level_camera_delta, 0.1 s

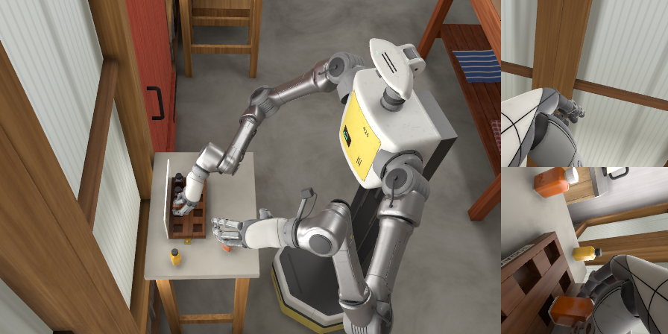R -183 1552 884, -66 75 -3, 3 0 -100, 26, tips 15 30 134, 25 72 135, 6 71 135, -11 47 60. L 30 1030 560, -38 66 65, 90 9 42, 104, tips 9 10 133, 25 -112 135, 7 -113 135, -11 -113 131. Camera 1640, 4 82 56, 100 -5 0

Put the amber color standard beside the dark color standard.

R500503500500499500485t502528490i498485495m500485494r500499500 L499500499
